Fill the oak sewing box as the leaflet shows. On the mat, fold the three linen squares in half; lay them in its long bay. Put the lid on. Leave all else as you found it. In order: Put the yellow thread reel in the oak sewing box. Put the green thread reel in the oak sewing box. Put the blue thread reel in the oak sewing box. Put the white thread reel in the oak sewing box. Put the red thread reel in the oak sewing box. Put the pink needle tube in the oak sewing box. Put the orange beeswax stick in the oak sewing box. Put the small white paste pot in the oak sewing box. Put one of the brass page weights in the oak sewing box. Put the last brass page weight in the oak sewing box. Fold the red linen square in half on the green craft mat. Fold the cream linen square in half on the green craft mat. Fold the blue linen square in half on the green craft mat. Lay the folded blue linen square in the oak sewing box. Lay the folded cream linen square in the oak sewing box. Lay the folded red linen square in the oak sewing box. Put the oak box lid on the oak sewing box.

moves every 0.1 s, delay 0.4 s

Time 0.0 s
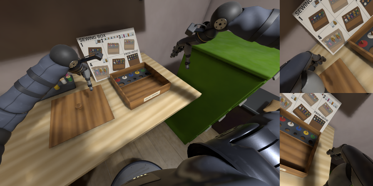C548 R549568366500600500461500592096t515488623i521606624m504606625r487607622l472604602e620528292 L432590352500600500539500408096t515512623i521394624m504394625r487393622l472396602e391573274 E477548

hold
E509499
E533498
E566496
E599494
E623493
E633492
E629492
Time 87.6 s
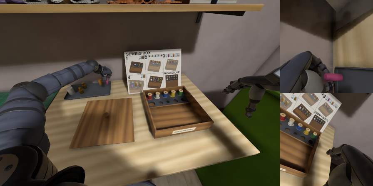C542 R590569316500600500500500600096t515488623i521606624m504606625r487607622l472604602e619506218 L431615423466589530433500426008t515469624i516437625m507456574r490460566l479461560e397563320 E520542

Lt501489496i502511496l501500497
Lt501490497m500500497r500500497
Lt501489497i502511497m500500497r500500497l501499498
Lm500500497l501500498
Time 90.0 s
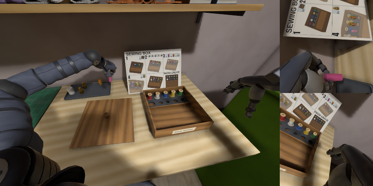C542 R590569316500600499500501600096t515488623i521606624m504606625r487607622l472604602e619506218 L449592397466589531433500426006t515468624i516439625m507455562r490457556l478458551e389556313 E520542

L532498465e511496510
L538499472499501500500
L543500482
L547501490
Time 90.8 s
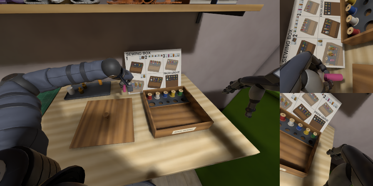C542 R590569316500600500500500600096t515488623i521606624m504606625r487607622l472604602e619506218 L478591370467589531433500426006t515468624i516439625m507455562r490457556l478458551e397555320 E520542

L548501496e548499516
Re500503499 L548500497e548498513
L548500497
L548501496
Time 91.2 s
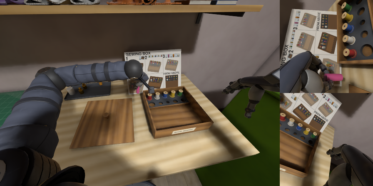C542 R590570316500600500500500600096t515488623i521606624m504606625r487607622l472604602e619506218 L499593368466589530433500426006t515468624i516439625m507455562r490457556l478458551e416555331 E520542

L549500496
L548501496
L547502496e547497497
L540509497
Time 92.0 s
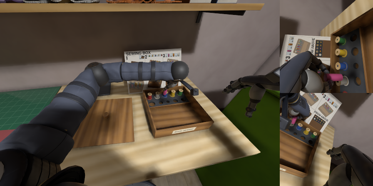C542 R590569315500600499500501600096t515488623i521606624m504606625r487607622l472604602e619505218 L540592365466589530433499426006t515468624i516439625m507455562r490457556l478458551e457552337 E520542

L499519500
L500513500
L500509499
L500505500
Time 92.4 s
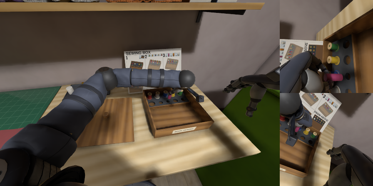C542 R590568316500600500500500600096t515488623i521606624m504606625r487607622l472604602e619506218 L547603364466589530433499426006t515468624i516439625m507455562r490457556l478458551e465557335 E520542

hold
hold
hold
L499500500502500499500
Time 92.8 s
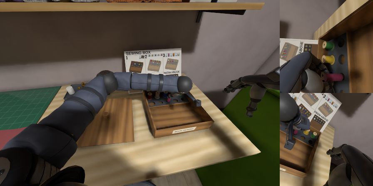C542 R590568316500600500500500600096t515488623i521606624m504606625r487607622l472604602e619506218 L547608364467589530433500426006t515468624i516439625m507455562r490457556l478458551e465561335 E520542

L499501500504500497500
L499502500
L499503501
L499504501
L500504500
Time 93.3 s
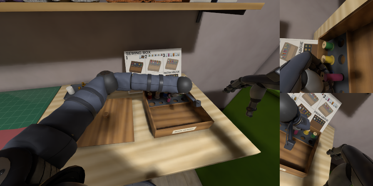C542 R590568316500600500500500600096t515488623i521606624m504606625r487607622l472604602e619506218 L547608364467589531433501426006t515468624i516439625m507455562r490457556l478458551e465561335 E520542

L500503500
L500503500
hold
hold
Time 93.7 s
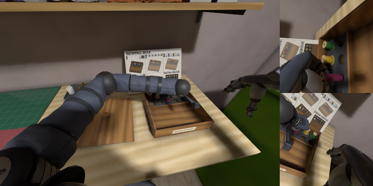C542 R590568316500600500500500600096t515488623i521606624m504606625r487607622l472604602e619506218 L546609365469589533433504426006t515468624i516439625m507455562r490457556l478458551e464562336 E520542

hold
L500501499
L500502499
L500503500
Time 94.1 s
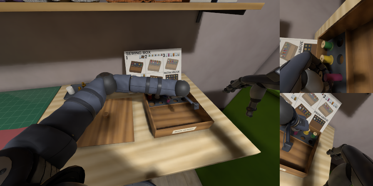C542 R590568316500600500500500600096t515488623i521606624m504606625r487607622l472604602e619506218 L547611365469589533433504426006t515468624i516439625m507455562r490457556l478458551e464563335 E520542

L500504500
L499504500e500497500
Le500497500
L500501500501500500500
hold
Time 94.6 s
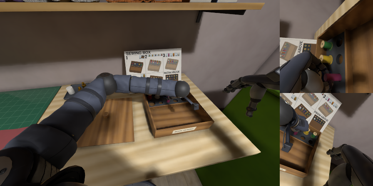C542 R590568316500600500500500600096t515488623i521606624m504606625r487607622l472604602e619506218 L547611365469589533433504426006t515468624i516439625m507455562r490457556l478458551e464563335 E520542

L500500500
hold
hold
L500499500
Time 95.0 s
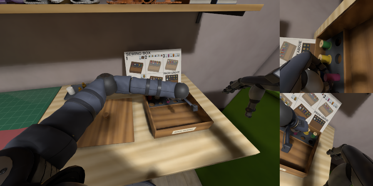C542 R590569316500600500500500600096t515488623i521606624m504606625r487607622l472604602e619506218 L546614365469589534433504426006t515468624i516439625m507455562r490457556l478458551e464564335 E520542

hold
L500499500
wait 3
Lt501494499i501505499
Lt500499500i500501500
Lt500501500i500498500
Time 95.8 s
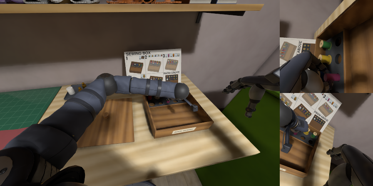C542 R590569316500600500500500600096t515488623i521606624m504606625r487607622l472604602e619506218 L546613365469589534433505426006t515468624i516439625m507455562r490457556l478458551e464564335 E520542

Lt500503500i500497500
Lt500504500i500496500
Lt500505500i500496500m500500502r500501502l500501501
Lm500501506r501503503l500500503
Lr500502506l500501503
Lm499500506r500501504l501502506
Lm499500506
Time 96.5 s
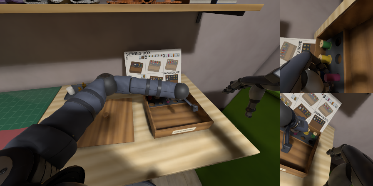C542 R590569316500600500500500600096t515488623i521606624m504606625r487607622l472604602e619506218 L546613365469589534433505426012t515471625i516434625m507455562r490457556l478458551e464564335 E520542

Lm500500502r500500502l500500503
Li499500500m500500502r500500502l500500502
Lm500500502r500500502
Lm500501503r500500502
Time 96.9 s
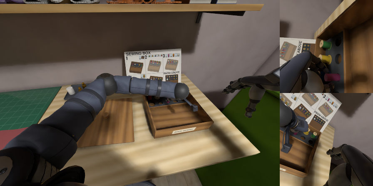C542 R590569316500600500500500600096t515488623i521606624m504606625r487607622l472604602e619506218 L546613365469589534433505426015t515474624i516432625m507456569r490460561l478460555e464564335 E520542

Lr500500502
L500496500r500500502l501500501
L500491500
L500484500
L500480499
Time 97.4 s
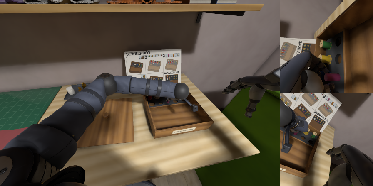C542 R590569316500600500500500600096t515488623i521606624m504606625r487607622l472604602e619506218 L546613365469589534433505426015t515474624i515432625m506457574r490460564l478461559e464564335 E520542

L495476500t500501500
L486472502
L472477504i500499500
L459487505499501501500e460490505
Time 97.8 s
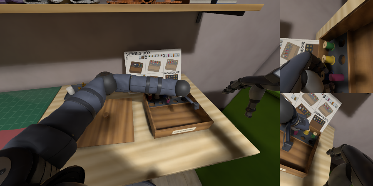C542 R590569316500600500500500600096t515488623i521606624m504606625r487607622l472604602e619506218 L547609365469589534433505426015t515474624i515432625m507457574r490460566l479461560e464562336 E520542

L450495506t500501500i500499500e451495502
L447497506e448499499
L448498505t500501500i500499500e448498496
L448499505e448498492
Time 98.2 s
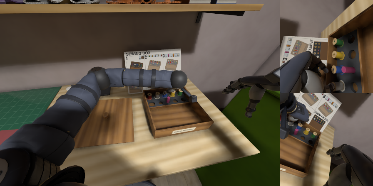C542 R590569316500600500500500600096t515488623i521606624m504606625r487607622l472604602e619506218 L536598366469589534432504427016t515475624i515431625m507457574r490460566l479461560e453556337 E520542

L448498506499501501500t500501500i500499500e447500488
L448497507i500499500e450499485
L447498506t500502500i500499500e450498481
L448498506i500499500
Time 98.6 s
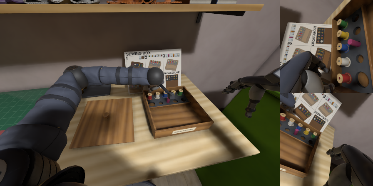C542 R590569315500600499500501600096t515488623i521606624m504606625r487607622l472604602e619506218 L516597368469589534432504427017t515476624i515430625m507457574r490460566l479461560e436556337 E520542

L448497506500501501500i500499500
L448497506i500499500
L449498509499501501500i500499500
L450500514
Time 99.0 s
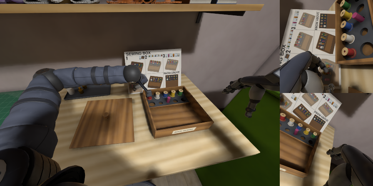C542 R590569315500600500500500600096t515488623i521606624m504606625r487607622l472604602e619506218 L493597371469589534431503428019t515477624i515429625m507457574r490460566l479461560e414556330 E520542

L453501522
L457501529
L460502533500501501500e487497487
L460502534
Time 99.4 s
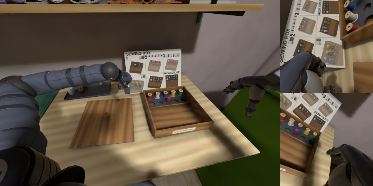C542 R590569316500600500500500600096t515488623i521606624m504606625r487607622l472604602e619506218 L471596375468589534430502429021t514478624i515428625m507457574r490460566l479461560e395556318 E520542

L460501535
L460502534500500500500
L460502534500501500500
L460502534
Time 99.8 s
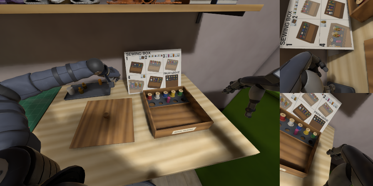C542 R590570316500600500500500600096t515488623i521606624m504606625r487607622l472604602e619506218 L451597389468588534429501430021t514478624i515428625m507457574r490460566l479461560e385556308 E520542

L461502534500501501500
L463502533
L468507529
L475515525
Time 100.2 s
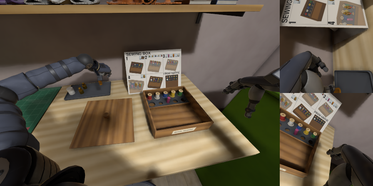C542 R590570315500600500500500600096t515488623i521606624m504606625r487607622l472604602e619506218 L435598402468589534428501430021t514478624i515428625m507457574r490460566l479461560e384556307 E520542

L484522518e508504509
L493525512e507504507
L498523507e505504505
L500520503e504506504
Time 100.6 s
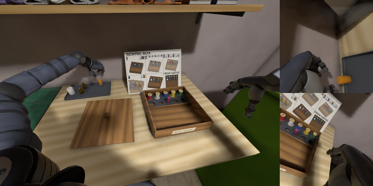C542 R590570316500600500500500600096t515488623i521606624m504606625r487607622l472604602e619506218 L421600416468589533428500431021t514478624i515428625m507457574r490460566l479461560e387557311 E520542

L500514501e502506502
L500512500e501503501
L500510499
L500508500
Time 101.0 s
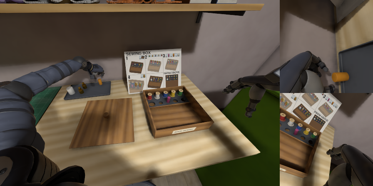C542 R590569315500600500500500600096t515488623i521606624m504606625r487607622l472604602e619506218 L418610420467588533428500431021t514478624i515428625m507457574r490460566l479461560e390559314 E520542

L500507499
hold
hold
hold
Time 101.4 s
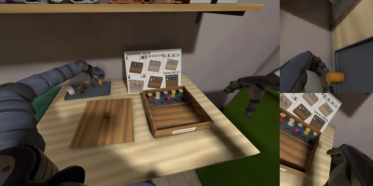C542 R590569315500600499500501600096t515488623i521606624m504606625r487607622l472604602e619506218 L418615421467588534428500431021t514478624i515428625m507457574r490460566l479461560e391561314 E520542

L501499501
Lt501495500i500504500
Li500505500
L500500500t501495500i500505500
Lt500496500i500505500
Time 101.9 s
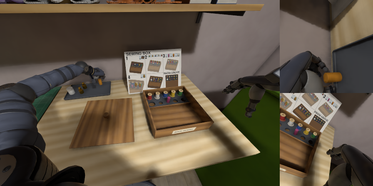C542 R590569316500600500500500600096t515488623i521606624m504606625r487607622l472604602e619506218 L417616421467588534428500431021t514478624i515428625m507457574r490460566l479461560e391561314 E520542

Lt500496500i500505500
Lt500496500i500506500
Lt500498499i500503499
Lt500493498i501507498m500500498r500500499l500500498
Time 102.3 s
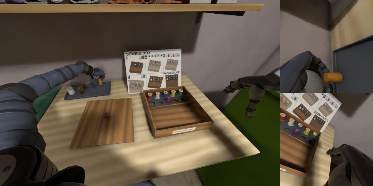C542 R590569316500600500500500600096t515488623i521606624m504606625r487607622l472604602e619506218 L418616421467588534428500431013t515473624i515433626m507457574r490460566l479461560e391561315 E520542

Lt501489496i502511496m500500497r500500497
Lt501488497m500500497l501500497
Lt501488497i501511497m500500497r500500497
Li501511497m500500497r500500497l501500498
Lm500500497l500500498
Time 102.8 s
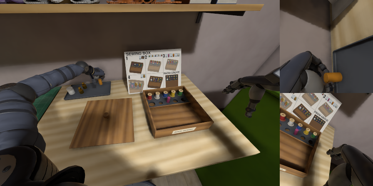C542 R590569316500600500500500600096t515488623i521606624m504606625r487607622l472604602e619506218 L418616421467588534428500431010t515471624i515436626m507457573r490460565l479461559e391561315 E520542

Lm500500497r500500497l500500498
hold
L500499500m500500497r500499497l500499498
L500495500
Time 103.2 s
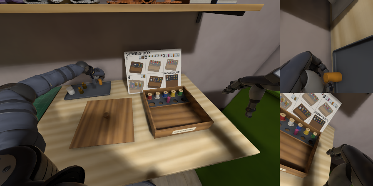C542 R590569316500600500500500600096t515488623i521606624m504606625r487607622l472604602e619506218 L418616421467588534428500431010t515471624i515436625m507456570r490460562l479460556e391561315 E520542

L500489500m500500497r500499498l500499498
L500483499
L501478498
L501470496m500499499r499499499l500499499
L502465493
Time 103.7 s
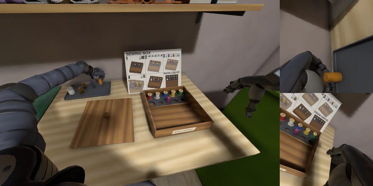C542 R590569315500600500500500600096t515488623i521606624m504606625r487607622l472604602e619506218 L418615421467588534428500431010t515471624i515436625m507456566r490459558l479460553e391561315 E520542

L508464486
L516467479m500499499r500499499l500500499
L525479473
L533492469
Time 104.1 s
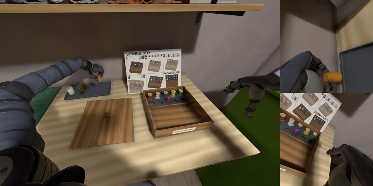C542 R590569315500600499500501600096t515488623i521606624m504606625r487607622l472604602e619506218 L418604420467588534428500431010t515471624i515436625m507456564r490458557l478459552e389557313 E520542

L536499468499499500500
L535499468e497497495
L535498468e498496496
L536498467500499500500e500497500
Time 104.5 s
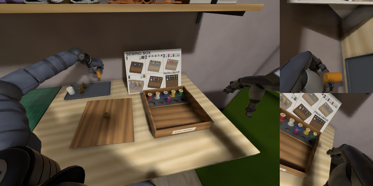C542 R590569316500600500500500600096t515488623i521606624m504606625r487607622l472604602e619506218 L426593410467588534428500431011t515471624i515436625m507455562r490457556l478458551e385555309 E520542

L536499467
L536499467
L536499467
L536499468499499500500
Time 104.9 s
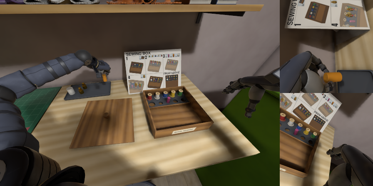C542 R590569315500600499500501600096t515488623i521606624m504606625r487607622l472604602e619506218 L441592396467588533429500430011t515471624i515436625m507455562r490457556l478458551e384554307 E520542

L536498469
L538499470
L541499477e523495522
L545500485500499500500e533493528
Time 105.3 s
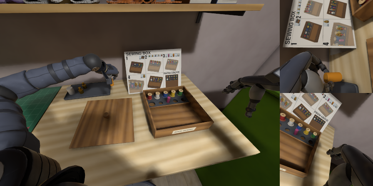C542 R590569316500600499500501600096t515488623i521606624m504606625r487607622l472604602e619506218 L455592383467588533429500429011t515471624i515436625m507455562r490457556l478458551e385554309 E520542

L547500491
L548501493
L548501494
L548501494500499500500
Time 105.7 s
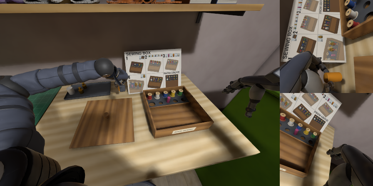C542 R590569316500600500500500600096t515488623i521606624m504606625r487607622l472604602e619506218 L471591371466588533430500429011t515471624i515436625m507455562r490457556l478458551e393553317 E520542

L548501494
L549501495e548497516
L548501495e549494512
L548500494500499500500
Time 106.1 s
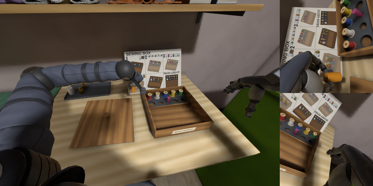C542 R590569315500600499500501600096t515488623i521606624m504606625r487607622l472604602e619506218 L492592368466588532431500428011t515471624i515436625m507455562r490457556l478458551e410552329 E520542

L548500494
L546503494
L536514496
L524524497
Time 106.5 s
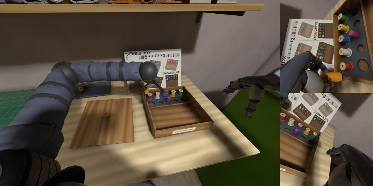C542 R590569315500600499500501600096t515488623i521606624m504606625r487607622l472604602e619506218 L512592365465588532432499427011t515471624i515436625m507455562r490457556l478458551e431551336 E520542

L512528498
L503527499e503511500
L499524500
L499518500
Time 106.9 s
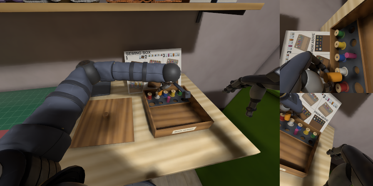C542 R590569316500600500500500600096t515488623i521606624m504606625r487607622l472604602e619506218 L531594363465588531432499426011t515471624i515436625m507455562r490457556l478458551e451552337 E520542

L500513500500499499500
L500509500
L500505500
hold
